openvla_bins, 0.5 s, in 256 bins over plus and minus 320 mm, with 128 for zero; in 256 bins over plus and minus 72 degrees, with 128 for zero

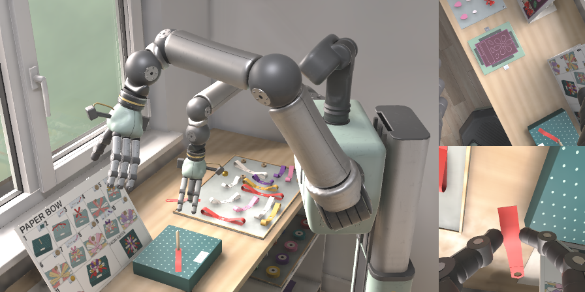R -91 166 1925, -10 89 45, -14 43 -89, 14, tips 0 -18 145, 23 92 137, 0 15 147, -23 92 137. L -245 48 1280, -36 91 20, -52 -38 77, 126, tips 0 76 145, 23 -74 147, 0 -74 147, -23 -74 147. Base. Camera 1167, -1 -89 -45

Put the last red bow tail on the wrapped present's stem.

136 142 93 128 69 98 0 128 128 128 128 128 128 128 128 128 128 128 128 128 128 128 128 128 128 255 128 128 128 128 128 128 128 128 128 128 128 128 128 128 128
